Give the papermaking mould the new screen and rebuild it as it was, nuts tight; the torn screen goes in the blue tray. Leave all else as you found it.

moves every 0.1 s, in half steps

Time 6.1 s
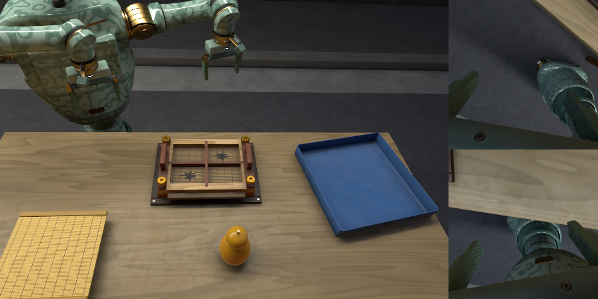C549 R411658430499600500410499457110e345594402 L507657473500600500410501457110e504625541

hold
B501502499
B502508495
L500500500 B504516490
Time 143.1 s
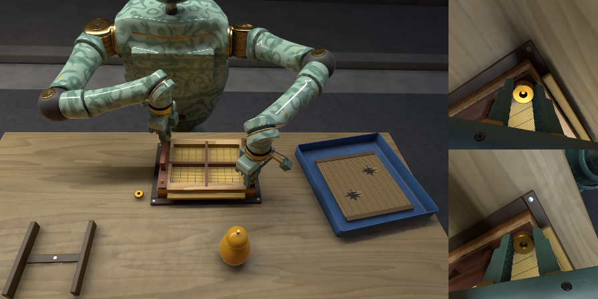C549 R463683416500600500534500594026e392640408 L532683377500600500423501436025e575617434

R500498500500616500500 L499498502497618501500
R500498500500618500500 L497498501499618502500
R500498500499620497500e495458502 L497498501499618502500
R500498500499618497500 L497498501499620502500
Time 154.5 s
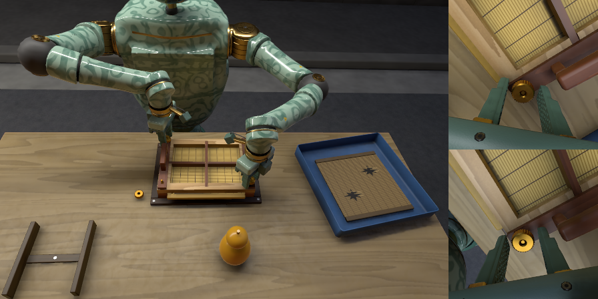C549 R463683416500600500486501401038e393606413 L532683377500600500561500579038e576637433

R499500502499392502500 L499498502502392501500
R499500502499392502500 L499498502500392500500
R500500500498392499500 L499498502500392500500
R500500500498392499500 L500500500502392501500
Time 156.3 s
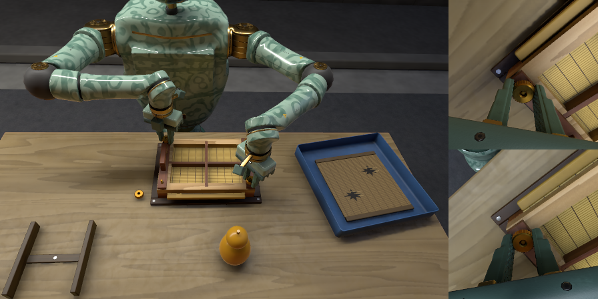C549 R463683416500600500592500462024e391622409 L532683377500600500439500580026e577628433

R499498502500560500500e501484503 L501498503500560500500
R499498502500580500500 L501498503500580500500
R501498503501590498500 L500498500500590500500
R501498503501588498500 L500498500498588499500
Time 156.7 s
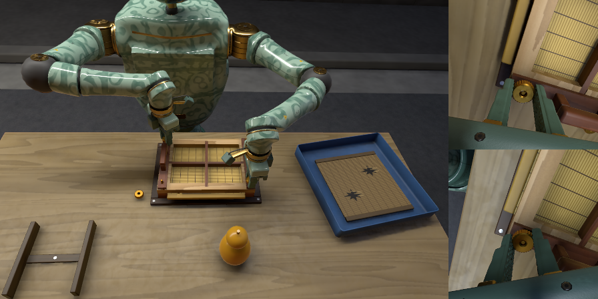C549 R463683416499600500555500416024e392616410 L532683377500600501495499600026e577631433

R499498502501570498500 L499498502498570499500
R499498502501546498500 L499498502498546499500
R500498500501524498500 L499498502498524499500
hold
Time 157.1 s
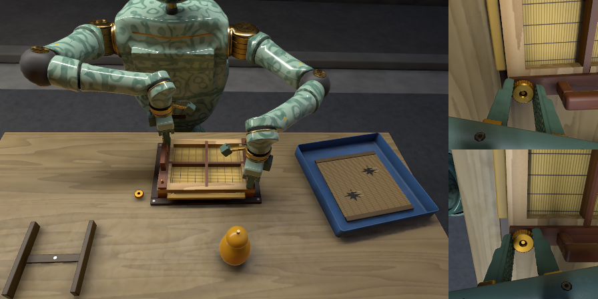C549 R463683416499600500528500404024e392612411 L532683377500600501523499597026e576633433

hold
R499498502501518498500 L500498500498518499500
R501498503501536498500 L500498500497538501500
R501498503501560498500 L499498502497560501500
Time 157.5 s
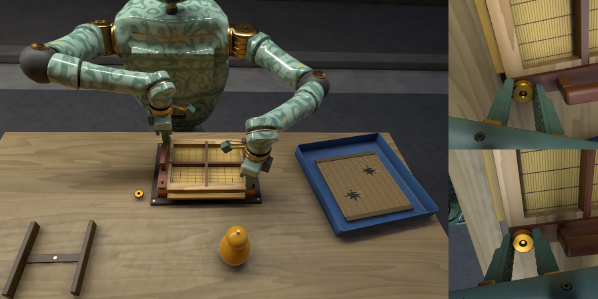C549 R463683416499600500510500400024e393610411 L532683377500600501542499591026e576634433

R500498500501580498500 L499498502497580501500
R500498500501590498500 L499498502497590501500
R500498500501590498500 L499498502497590501500
R500498500501572498500 L499498502497572501500
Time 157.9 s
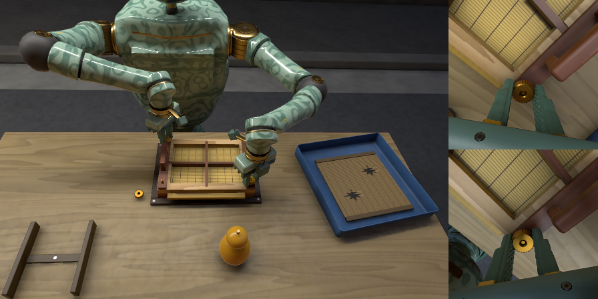C549 R463683416499600500455500411024e395603414 L532683377501600501584499555026e575638432

R500498500501550498500 L499498502497550501500
R500498500501528498500 L499498502499528502500
hold
hold
